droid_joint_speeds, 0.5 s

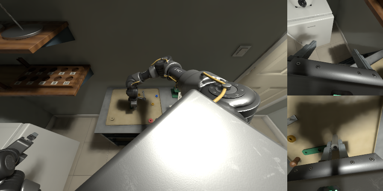R joints 65 33 -103 84 -62 -18 88, 484 -269 66, 0 -1 -100, -78 63 0, 20. L joints 12 1 11 135 -27 -102 29, 512 324 337, 69 21 -69, 29 -96 0, 110. Torso joints 946. Base. Head -41 54. Camera 106 -48 812, 45 -38 -81, -65 -76 0

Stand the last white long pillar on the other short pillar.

[0.19, 0.29, 0.01, 0.40, -0.16, 0.03, 0.12, 0.91, 0.00, 0.00, 0.00, 0.01, 0.00, -0.01, 0.00, 0.00, -0.001, 0.000, 0.000, 0.000, 0.00, 0.00]
